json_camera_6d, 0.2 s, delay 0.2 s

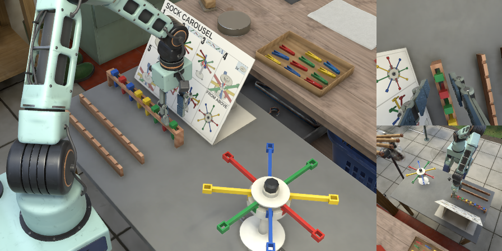R -44 -34 1499, 0 71 70, -78 44 -45, 45. Base. Camera 1152, 0 -70 -71
{"arm": {"position": [-0.044, -0.034, 1.499], "rotation": [0.630, 0.548, -0.550, -0.776, 0.441, -0.451], "gripper": 0.045}, "base": [0.000, 0.000, 0.000]}

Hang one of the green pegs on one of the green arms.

{"arm": {"position": [-0.043, -0.020, 1.512], "rotation": [0.637, 0.544, -0.546, -0.771, 0.446, -0.455], "gripper": 0.045}, "base": [0.000, 0.000, 0.000]}
